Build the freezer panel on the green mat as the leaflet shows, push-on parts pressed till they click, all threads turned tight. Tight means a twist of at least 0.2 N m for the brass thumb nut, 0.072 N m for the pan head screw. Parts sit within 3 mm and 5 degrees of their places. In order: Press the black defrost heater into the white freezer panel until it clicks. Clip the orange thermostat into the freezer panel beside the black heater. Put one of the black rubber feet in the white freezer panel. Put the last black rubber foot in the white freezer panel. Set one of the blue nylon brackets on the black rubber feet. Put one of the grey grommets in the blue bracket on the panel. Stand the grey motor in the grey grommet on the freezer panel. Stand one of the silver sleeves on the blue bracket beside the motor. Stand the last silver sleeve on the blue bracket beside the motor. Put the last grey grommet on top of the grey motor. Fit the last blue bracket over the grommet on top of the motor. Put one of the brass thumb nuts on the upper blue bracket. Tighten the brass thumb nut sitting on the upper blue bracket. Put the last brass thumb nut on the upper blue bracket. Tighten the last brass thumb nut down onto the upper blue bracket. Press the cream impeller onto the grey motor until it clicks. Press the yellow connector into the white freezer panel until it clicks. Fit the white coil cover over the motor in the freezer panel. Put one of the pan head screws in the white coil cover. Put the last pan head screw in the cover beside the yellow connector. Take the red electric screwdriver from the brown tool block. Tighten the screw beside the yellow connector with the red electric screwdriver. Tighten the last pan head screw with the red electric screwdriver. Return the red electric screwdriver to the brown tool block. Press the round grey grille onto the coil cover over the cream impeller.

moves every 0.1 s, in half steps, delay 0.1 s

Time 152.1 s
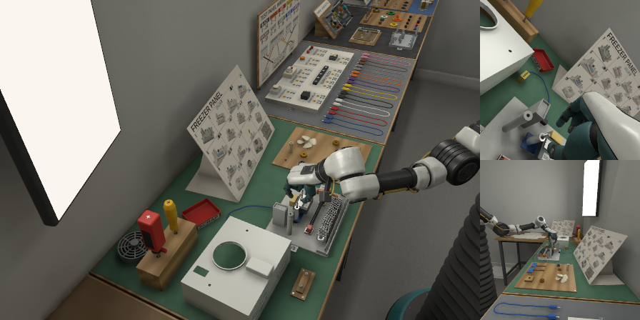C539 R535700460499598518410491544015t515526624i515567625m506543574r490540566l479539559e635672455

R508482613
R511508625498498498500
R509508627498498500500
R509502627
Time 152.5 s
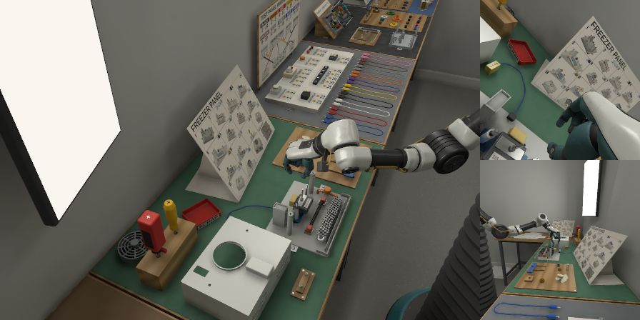C539 R536700482500599517410493542015t515525624i515567625m506543574r490540566l479539559e636675472

R509494625
R509490625500500500500
R507490625
R507498625498502500500
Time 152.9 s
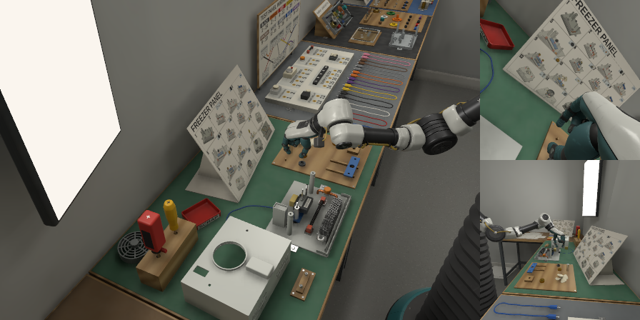C539 R537699507500599517409493542015t515525624i515567625m506543574r490540566l479539559e637674493

R507506625
R509520625498504500500
R508530617
R507544585500502500500
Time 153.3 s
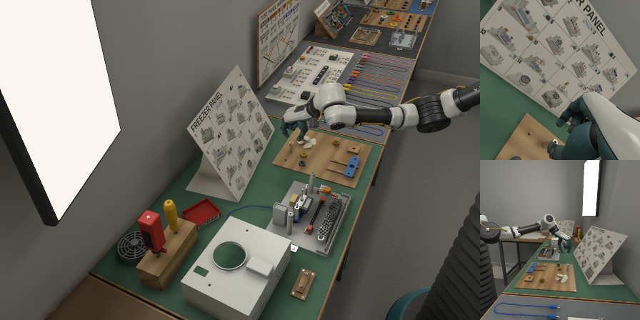C539 R538703530501599515410494544015t515525624i515567625m506543574r490540566l479539559e640668509

R505550553
R504536520
R503514506
hold
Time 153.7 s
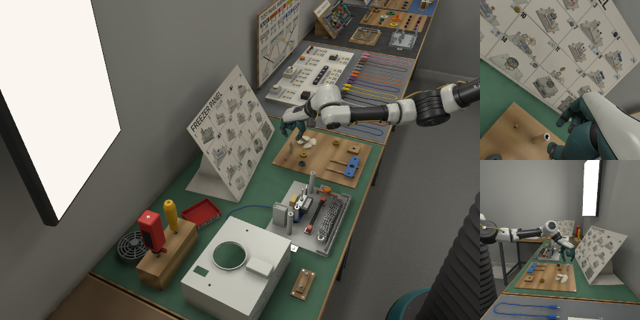C539 R539710538501599515410494544015t515525624i515567625m506543574r490540566l479539559e641668511

hold
R502496498
R502506498500502500500
R502524498
R502536498
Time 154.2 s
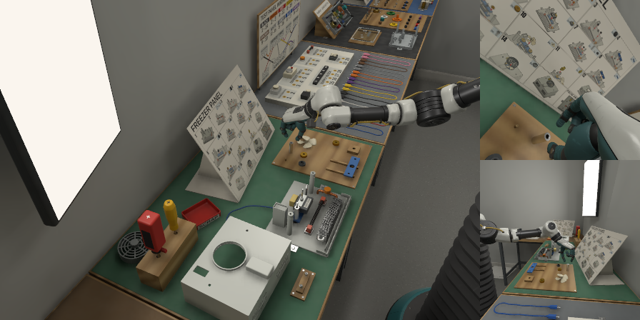C539 R539711538501599515411494544015t515525624i515567625m506543574r490540566l479539559e641668510

R502536498
R502522498
R502508498
hold
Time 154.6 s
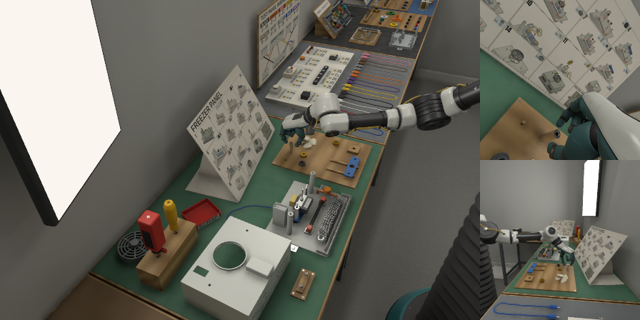C539 R539718538501599515411494545015t515525624i515567625m506543574r490540566l479539559e641669508

hold
hold
Rt500506500i500495500
hold
Ri500495500
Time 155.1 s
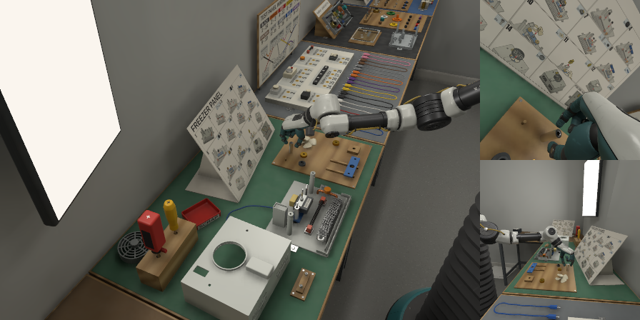C539 R539718538501599515411494545009t515529624i515564626m506543574r490540566l479539559e641669508

Rt500504500i500495500
Rt500504500i500495500
Rt500504500i501494500
Rt500502500
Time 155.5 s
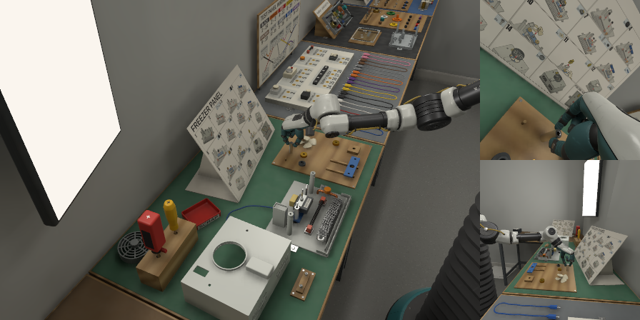C539 R539718538501599515411494545004t515533625i516560626m506543574r490540566l479539559e641669508

Rt501504498i501495498
Rt501508497i501492497m500500497r500500497l500500498
Rt501509497i501492497
Rt501509498m500500497l501500497
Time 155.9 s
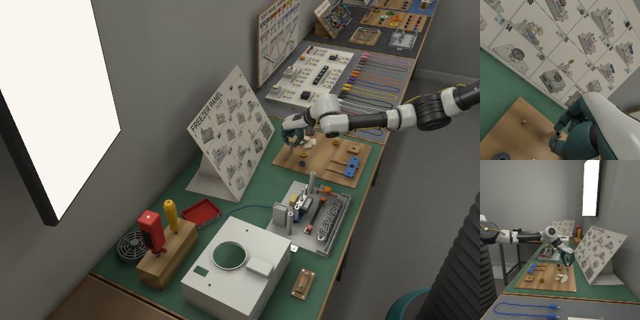C539 R539718538501599515411494545002t515534624i516558625m506543572r490540564l479539558e641669508

Rm500500497r500500497
Rm500500497l501501498
Ri501492497m500500497r500500497l500500498
hold
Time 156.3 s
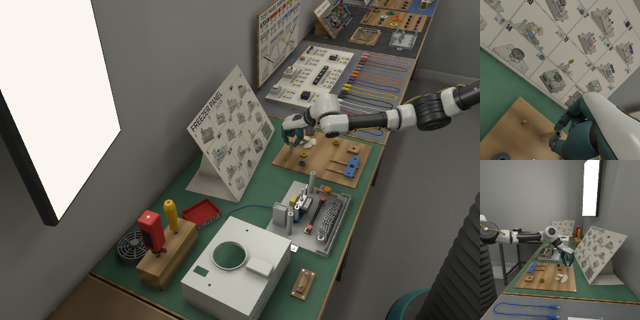C539 R539718538501599515411494545002t515534624i516558625m507544568r491540561l479540555e641669508

R502490498m500500497r500500497l500500498
R502464498
R503436492
R506430454m500500497r499501498l500501498
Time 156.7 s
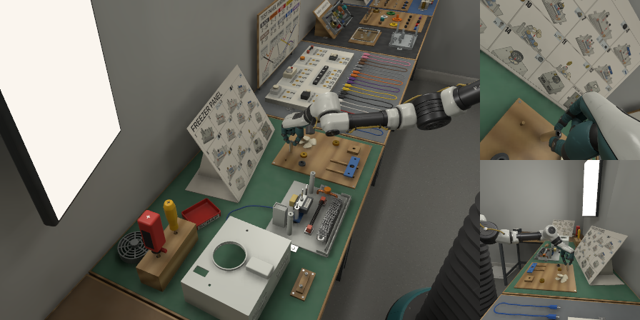C539 R539713537501599515411494545002t515534624i516558625m507544566r491540558l479540553e641668510

R510446411
R513464379
R513468371i501492498m500501499r500502499l500501499
R513468371
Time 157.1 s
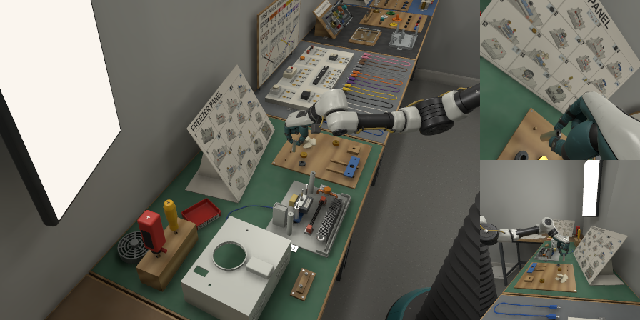C539 R540705518500599515411493545002t515534624i516558625m507544563r490541557l479541551e642673502

R513468373
R511466376500498498500
R513464375
R511458374
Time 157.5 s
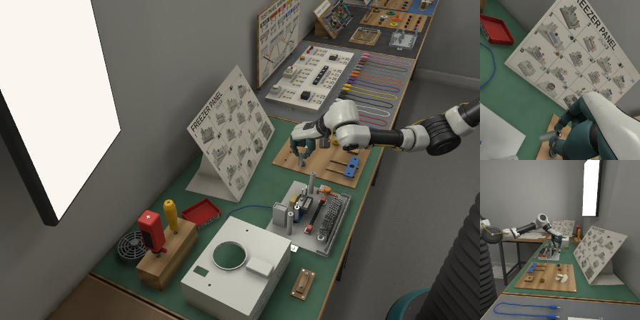C539 R542699494501599516410494544003t515534624i516558626m507545563r490542556l478541551e640677484

R512462381
R510480403
R508504430
R505512466
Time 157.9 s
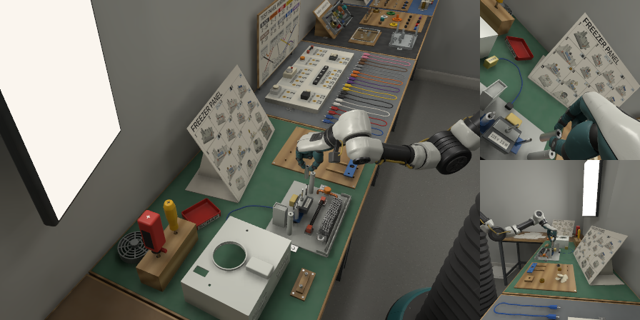C539 R544695475501599516410494544003t515534624i516558626m507545563r490542556l478541551e640678467

R503504488
hold
hold
hold
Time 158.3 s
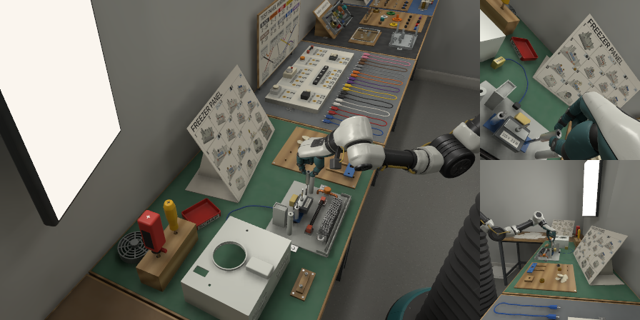C539 R544696474501599516410494544003t515534624i516558626m507545563r490542556l478541551e640678466

R502498496
R502502496
R502506496
R504506496
R502504496
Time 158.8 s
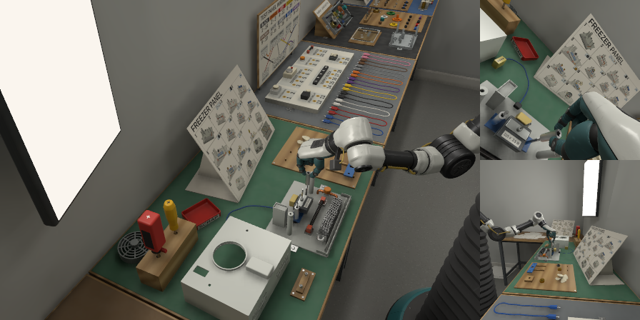C539 R544698473501599515410494544003t515534624i516558626m507545563r490542556l478541551e640678466

R502502498
R502504500
R502504500
hold
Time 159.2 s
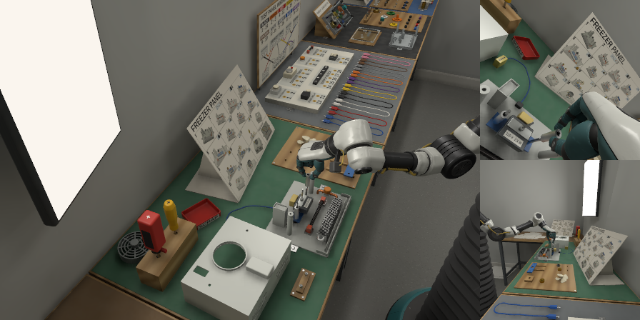C539 R544699473501599515410494544003t515534624i516558626m507545563r490542556l478541551e641678466

hold
hold
R504514498
R504534498502500500500
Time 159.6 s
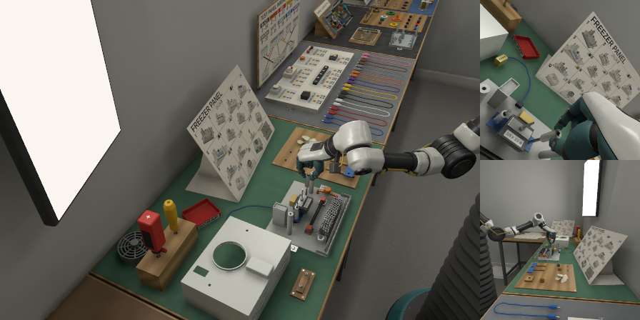C539 R544700473501599515410494544003t515534624i516558626m507545563r490542556l478541551e641678466

R504550498
R502548500
R502544500
R504538500
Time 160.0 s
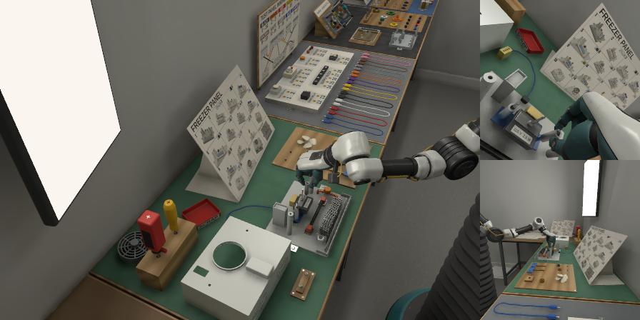C539 R544710474502599516410494544003t515534624i516558626m507545563r490542556l478541551e643680466

R504526498t499508498r500501499
R504516498
R502504498
hold
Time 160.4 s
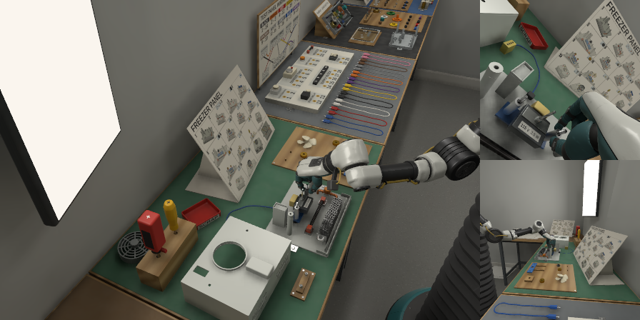C539 R544714474501599516410494544002t514534624i516559626m507545563r490543556l478542551e644680467

hold
Rt501507498
Rt501503499i501496499
Rt500499500i500501500
Rt500497500i500503500
Rt499496500i499504500
Rt500494500i499507500m500500502r500499502l500499502
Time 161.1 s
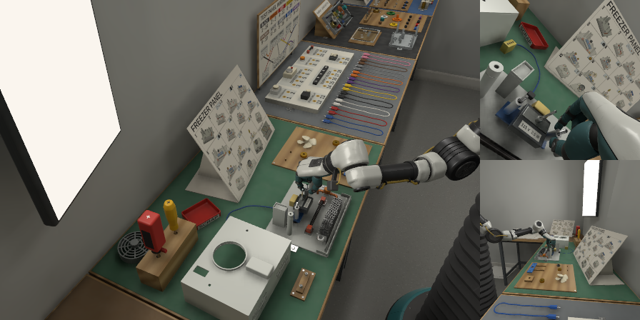C539 R544714474501599516410494544006t515532624i516561626m507545563r490543556l478541551e644680467

Rt500496500i499505500m500500504r500498506l500498505
Rt501498500i500502500m500497506r500499504l500499504
Rm500499507r500497504
Rm499501504r500499505l501498503
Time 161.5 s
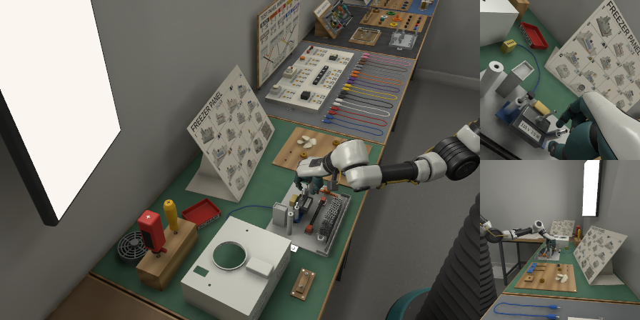C539 R544714474501599516410494544012t515528624i515566626m507543568r490541560l478540555e644680467

Rm499501504l501498503
Rl501499503
Rm500500502r500500502
Rm500500502
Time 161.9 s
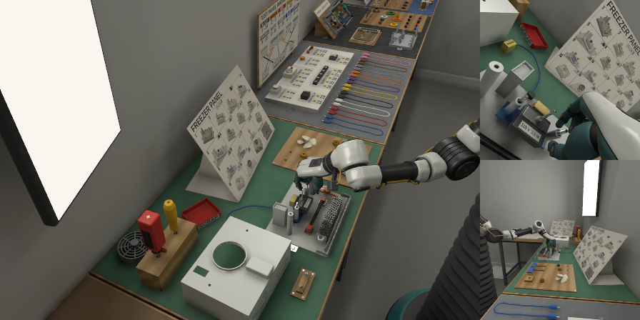C539 R544714474501599516410494544012t515528624i515566626m506544573r490540566l479539558e644680467

R502488500t500493500i500507499l500500501
R502458502494500501500
R503432516488502503500
R503424552477502506500
R506440591473502508500
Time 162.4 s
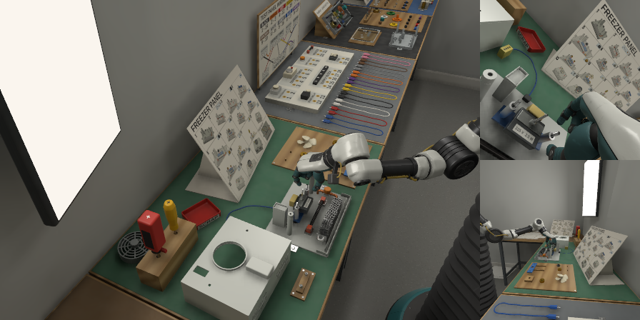C539 R544706475500599511411495545022t515521624i515572625m506544574r490540566l479538559e643680472

R508460619475500506500
R509478627480500504500
R509498627484500505500
R510516621486500505500
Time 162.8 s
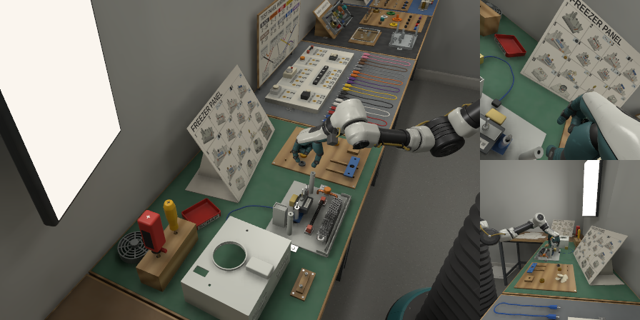C539 R545700497496600496411499545022t515521624i515573625m506544574r490540566l479538559e646676501

R510542611490500503500
R510562593492498503500
R508572565
R505564539496500502500
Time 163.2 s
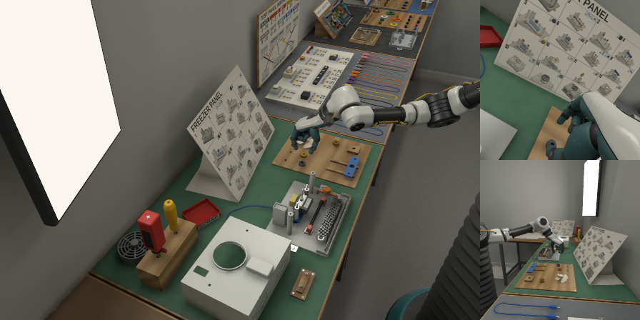C539 R546709517494599489411500545022t515521624i515573625m506544574r490540566l479538559e652671518

R503538514
hold
R502498498
hold
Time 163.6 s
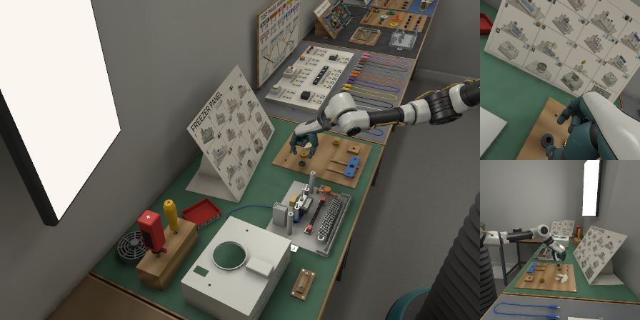C539 R547716520494599487411500545022t515521624i515573625m506544574r490540566l479538559e653671517

hold
R502508498
R502522496502500500500
R505536494
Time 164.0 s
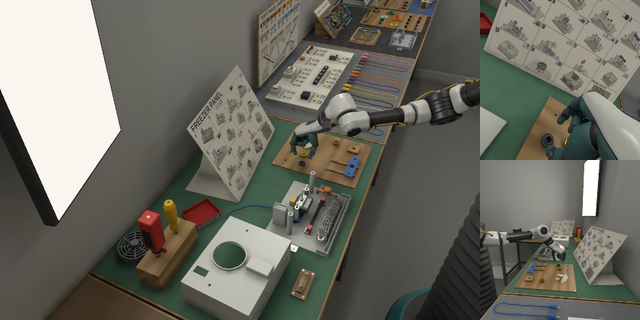C539 R547718520494599488411500545022t515521624i515573625m506544574r490540566l479538559e653672516

R502538496
R502532496
R500522498
R502512498
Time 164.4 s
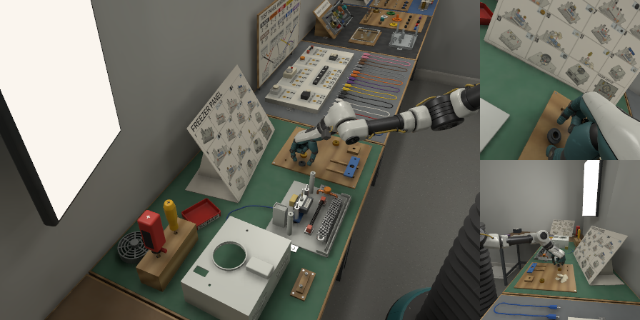C539 R547725520494599488411500545022t515521624i515573625m506544574r490540566l479538559e653674513

hold
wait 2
Rt500506500i500497500
hold
Ri500497500
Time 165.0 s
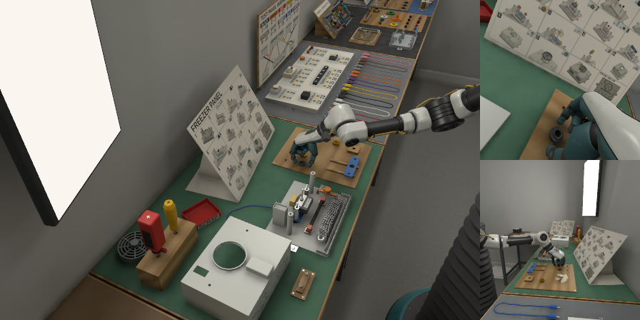C539 R547726520494599488411500545019t515523624i515571625m506543574r490540566l479538559e653674513

Rt500505500i499496500
Rt500504500
Rt500504500i500496500
Rt500504500i500496500
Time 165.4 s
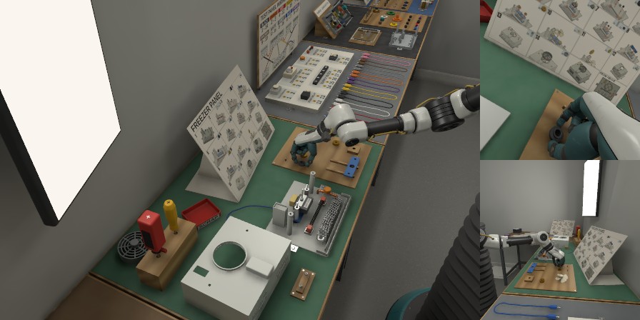C539 R547726520494599488411500545012t515529624i515568625m506543574r490540566l479538559e653674513

Rt500504500i500496500
Rt500502499i500498499
Rt500506498i501494498m500500498r500501498l500501499
Rt500508497i501493498m500500497r500500497l501500497
